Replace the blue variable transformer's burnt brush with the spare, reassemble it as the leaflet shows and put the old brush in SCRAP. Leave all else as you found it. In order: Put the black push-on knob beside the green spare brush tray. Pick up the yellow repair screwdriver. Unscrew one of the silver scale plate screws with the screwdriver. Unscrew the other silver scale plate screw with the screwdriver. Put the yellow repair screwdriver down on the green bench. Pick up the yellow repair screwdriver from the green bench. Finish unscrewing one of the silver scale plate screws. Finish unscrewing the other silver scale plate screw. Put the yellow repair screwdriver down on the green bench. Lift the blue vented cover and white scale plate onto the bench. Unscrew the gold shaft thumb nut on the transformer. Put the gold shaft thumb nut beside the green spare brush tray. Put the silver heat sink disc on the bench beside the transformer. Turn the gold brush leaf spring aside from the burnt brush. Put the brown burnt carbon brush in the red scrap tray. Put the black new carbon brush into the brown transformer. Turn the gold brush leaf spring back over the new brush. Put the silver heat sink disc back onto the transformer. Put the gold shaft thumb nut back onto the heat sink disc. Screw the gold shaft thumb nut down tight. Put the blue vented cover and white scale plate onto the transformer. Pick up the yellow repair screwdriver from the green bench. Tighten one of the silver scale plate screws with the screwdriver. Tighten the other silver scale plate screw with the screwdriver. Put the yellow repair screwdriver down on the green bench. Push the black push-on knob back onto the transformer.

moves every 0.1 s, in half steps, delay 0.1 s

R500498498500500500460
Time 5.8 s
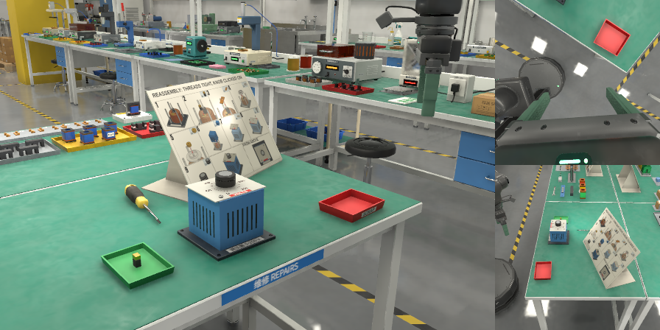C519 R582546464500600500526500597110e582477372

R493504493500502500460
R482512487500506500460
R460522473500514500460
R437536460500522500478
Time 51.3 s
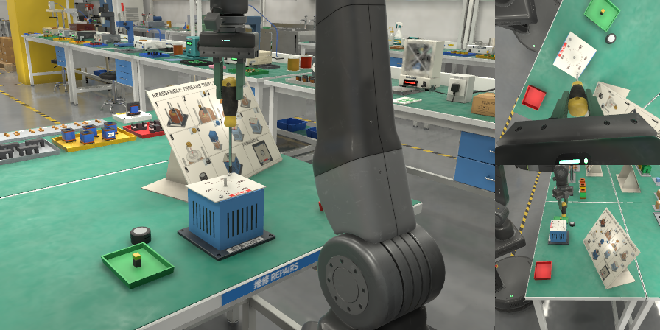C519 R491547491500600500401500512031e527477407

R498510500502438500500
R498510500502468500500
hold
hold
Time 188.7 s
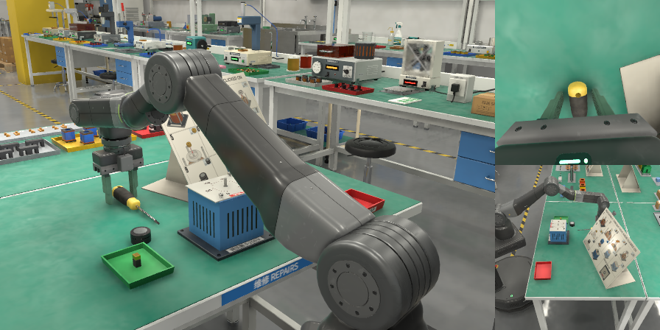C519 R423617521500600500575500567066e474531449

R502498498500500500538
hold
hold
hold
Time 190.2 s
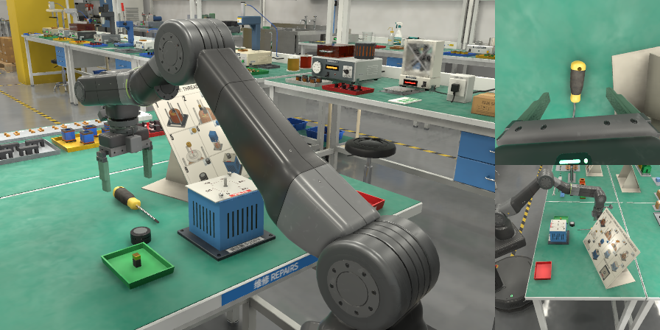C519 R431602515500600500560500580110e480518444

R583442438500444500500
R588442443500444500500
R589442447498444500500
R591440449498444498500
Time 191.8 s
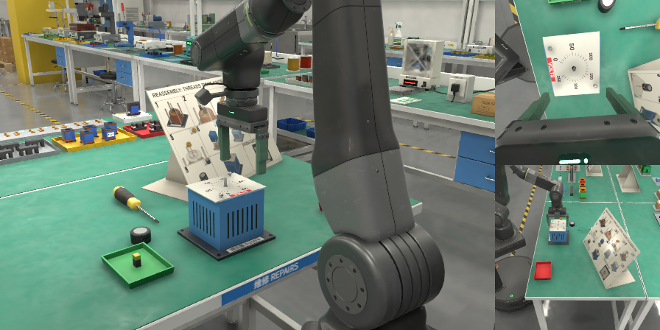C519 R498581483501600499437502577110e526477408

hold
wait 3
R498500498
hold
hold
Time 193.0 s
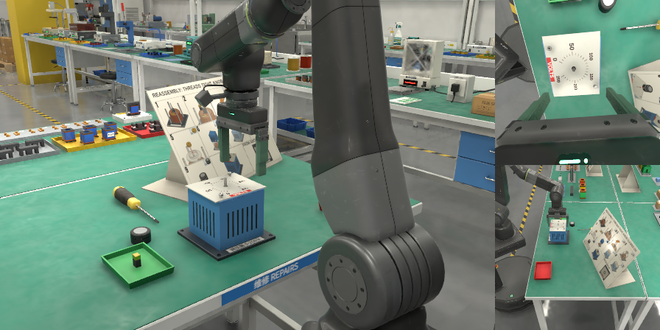C519 R498582484501600499436502577110e526477409

R503518496
R501520496500500498500
R501518496
R500514498
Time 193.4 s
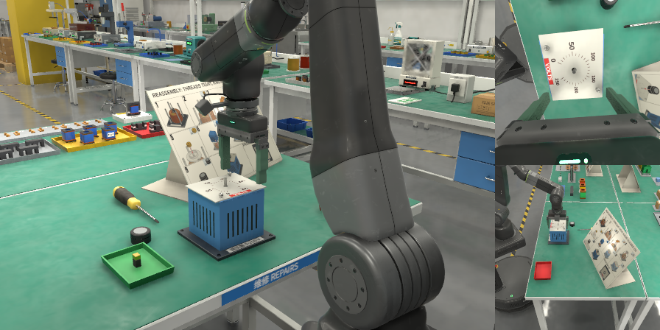C519 R498586483502600498437502577110e525478411

R502510498
hold
R500502498
hold
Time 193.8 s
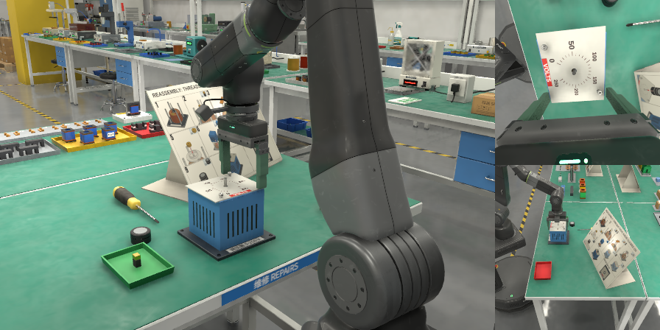C519 R498588483502600498437502578110e524478412

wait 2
R501500496
hold
R503500494
hold
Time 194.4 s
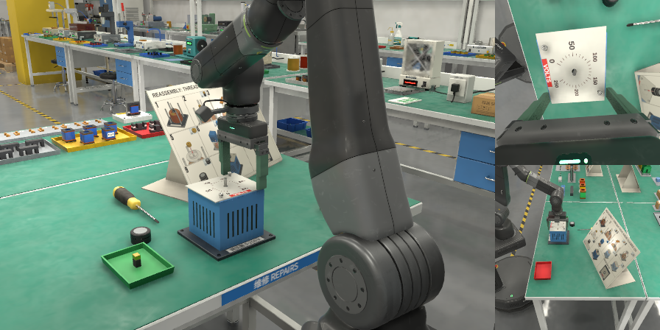C519 R498589483502600498437502578110e524478412

R503498494
hold
R503500496
R500502498502500502500
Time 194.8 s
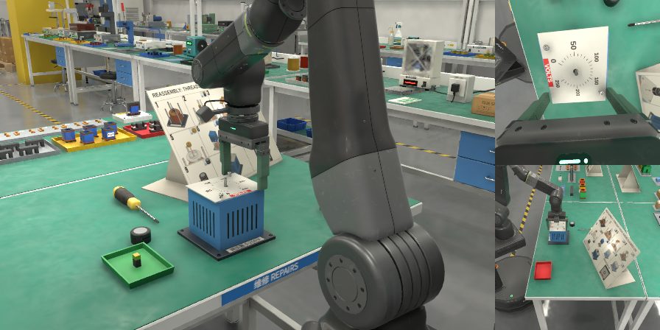C519 R499589482502600499437502578110e524478411

R500504498504500503500
R500504498504500503500
R501504496504500503500
R501504496504500503500
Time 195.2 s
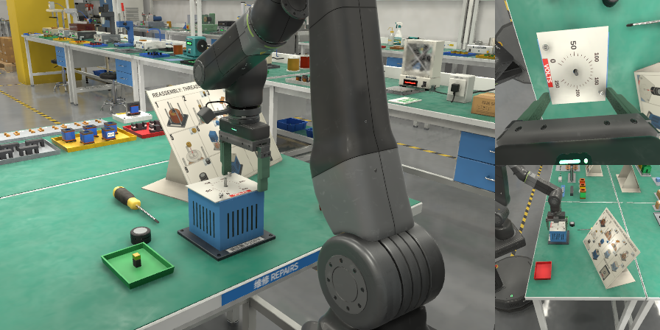C519 R499589482500600501437499578110e525478410

R500504498502500502500
hold
hold
R500504498504500503500
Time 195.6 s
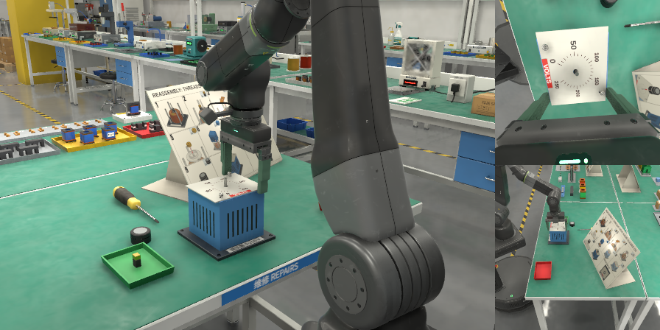C519 R499590482498600503437496578110e526477410

R500506498507500505500
R500506498509500506500
R500508498509500506500
R500506498507500505500
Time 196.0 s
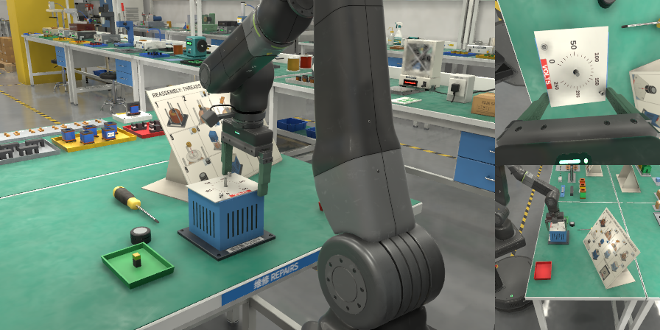C519 R499591482494600508437490577110e527477408

R500506498505500505500
hold
hold
hold
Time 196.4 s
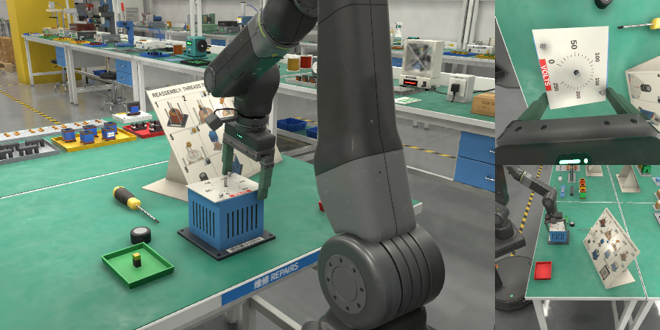C519 R499591482490599512438485577110e528476406

R500502498500500500492
hold
hold
hold
hold
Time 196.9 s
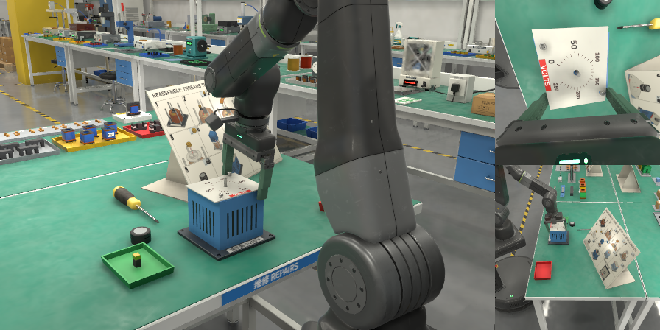C519 R499591483490599512438484577109e528476406

hold
R500502498500500500492
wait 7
R500500498500500498500
R500496498503500496500
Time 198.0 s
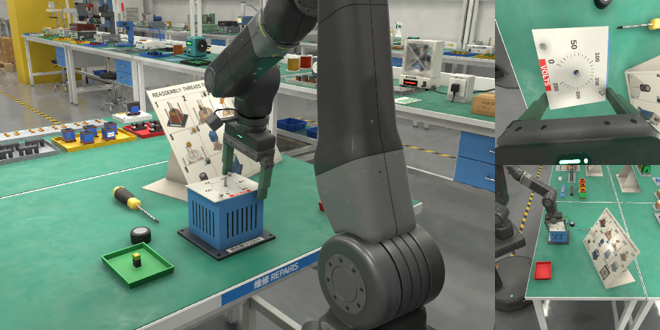C519 R499591483490599513438484577109e528476406

R500494498503500494500
R500492498503500494500
R500490498503500496500
R500488498503500496500
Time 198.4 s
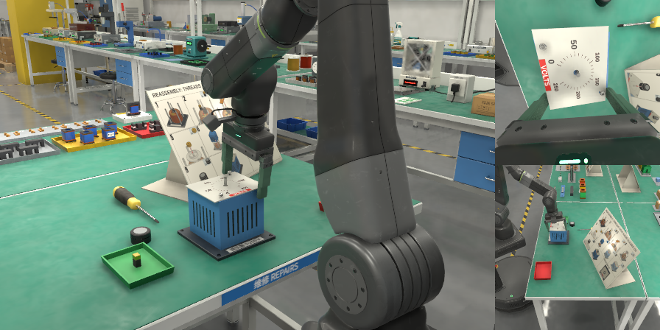C519 R499591483493599515437484576109e528476405

R500488498
R500488498
R500488498
R500488498
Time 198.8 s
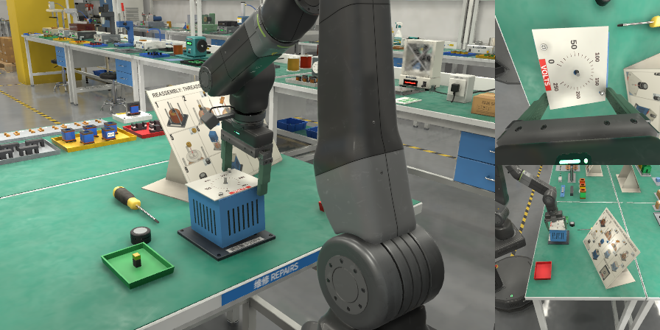C519 R499589482495599515437485576109e528476404

hold
hold
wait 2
R502494498
R500488498
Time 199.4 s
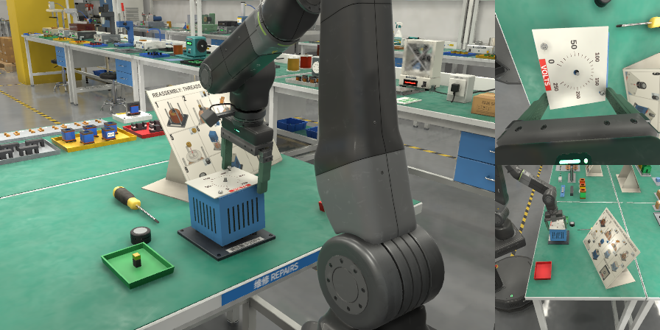C519 R499588482494599515437485576109e529476403

R500482498
R500476498
R500470498502500500500
R497464495505500497500
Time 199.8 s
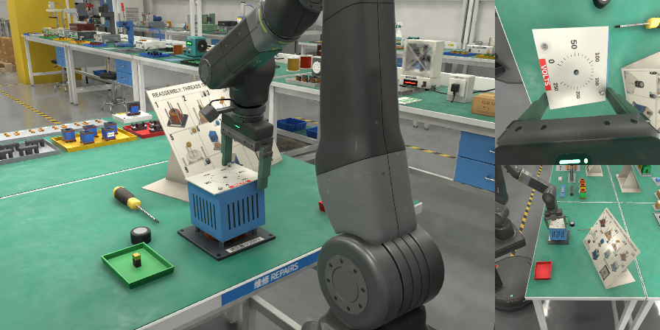C519 R499585482495599515437485576109e530475402

R493458493507500491500
R488450488510500487500
R484444485515500484500
R480444483517500480500
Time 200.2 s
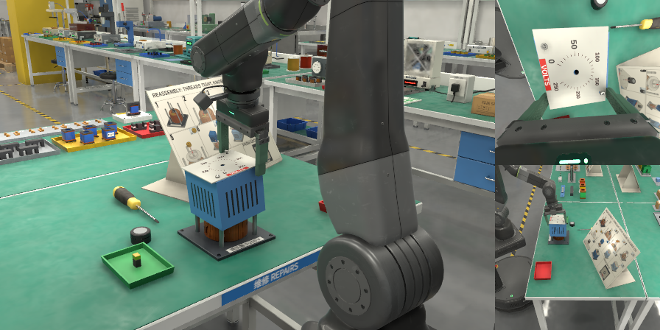C519 R497577481500598520436485575109e532474397

R477444480518500478500
R473444478520500477500
R471446475520500475500
R473450476520500477500
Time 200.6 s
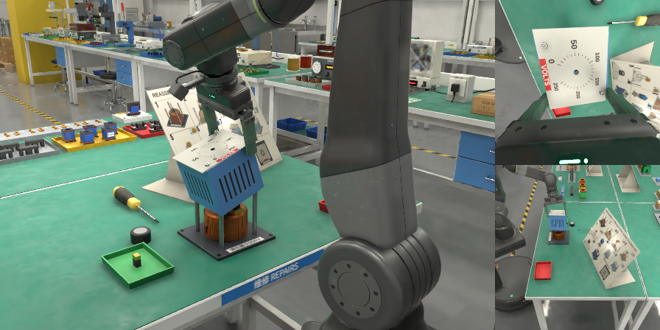C519 R492565477516593534433485573108e533473391

R477454480515500480500
R482456485512500486500
R491458493
R499462496502500498500
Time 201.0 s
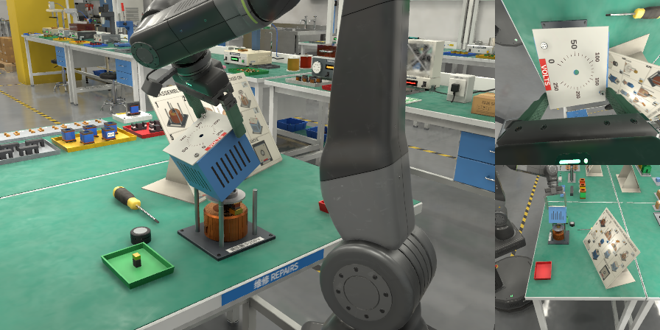C519 R487555473530584545431486571108e532473389

R500468498
R500476498
R500482498
hold
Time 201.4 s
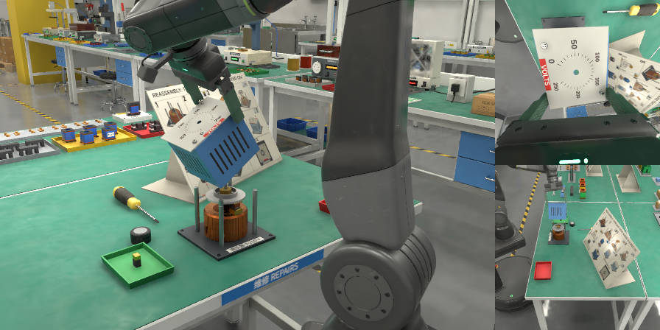C519 R487548473531584545431486571108e534473388

R500496498
hold
hold
R502496500
R508496513
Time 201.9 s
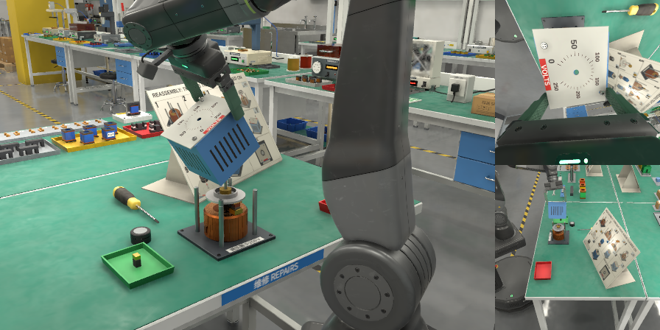C519 R487547473531584546431486571108e534473387

R516498529
R530498555
R542496579
R548496595500498500500
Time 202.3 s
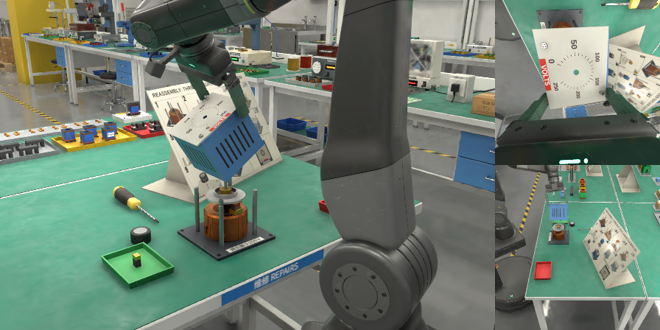C519 R490547480531584545431486571108e533473389

R550496597500498498500
R552496597
R550498595
R544510582
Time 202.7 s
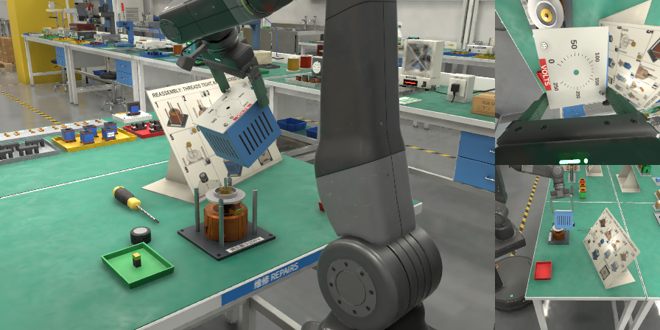C519 R501547501531584545431487571108e529475399

R536526564500498500500
R523546544
R514562525
R505578509
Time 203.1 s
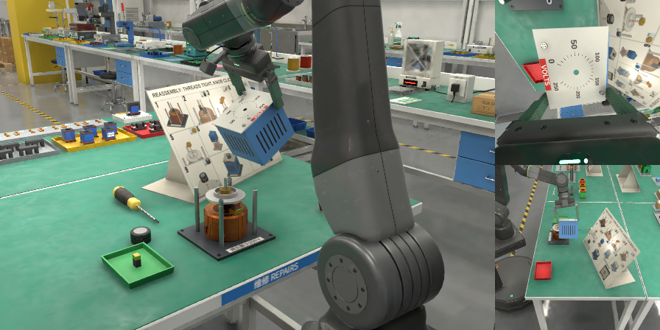C519 R508554516530584545430487570108e525477409

R502586500
R499588496
R499582496
R501564496
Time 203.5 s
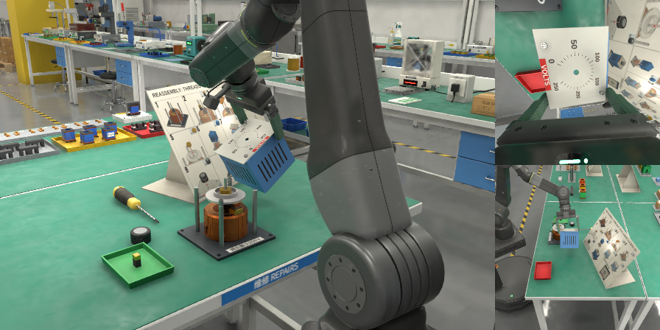C519 R509572518531584546430487570108e522480416

R502542498
R508526501495500507500
R515516508490500515500
R524512516485500520500
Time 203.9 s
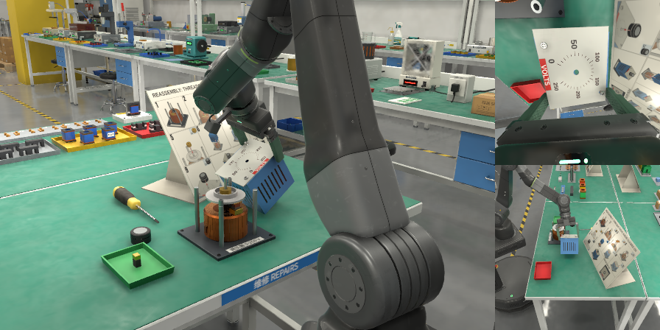C519 R509583518529585544430487570108e520483421

R527514518480500523500
R529518521480502523500
R527520518480502523500
R525522518480500523500
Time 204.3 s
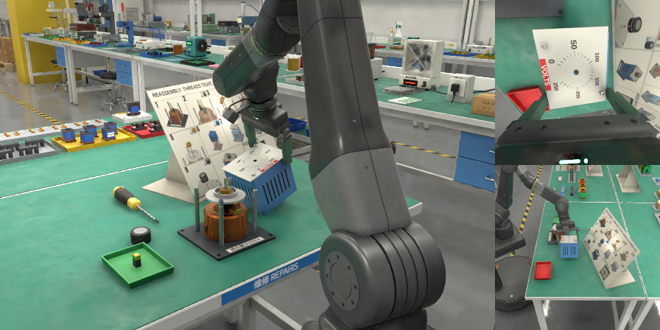C519 R515587522514594532433485572108e524484427

R524522518480500523500
R520520515482500522500
R517518511487500518500
R511510506492500511500
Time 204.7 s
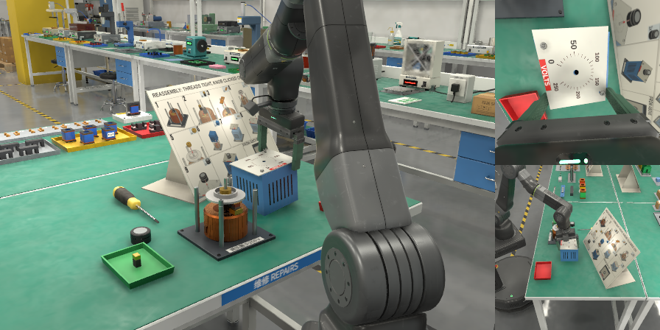C519 R520592527496598517435485575108e528488436

R506506503495500505500
hold
hold
hold
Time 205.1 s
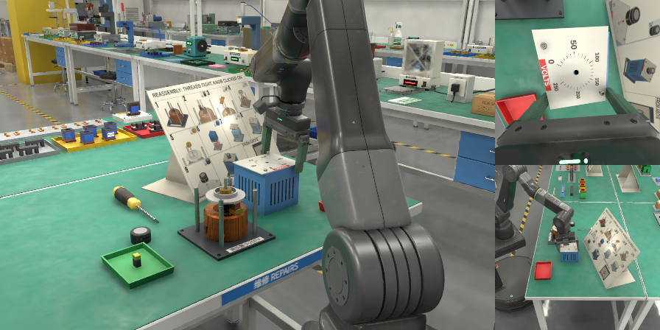C519 R521593528491599512436485575108e529490439

hold
R502498498500500500510
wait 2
R500498498
hold
